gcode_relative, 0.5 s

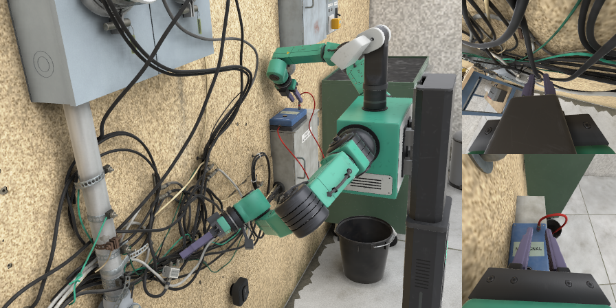R 474 -539 1022, -8 -72 -69, -99 10 0, 26. L 457 407 855, 62 65 -43, 37 -73 -57, 18. Camera -192 1306 1550, 44 -82 -36, -89 -45 -8

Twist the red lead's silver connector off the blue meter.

T2 G91 G1 X-5.6 Y-3.1 Z-0.8 A0.0 B0.0 C0.0 S23.3
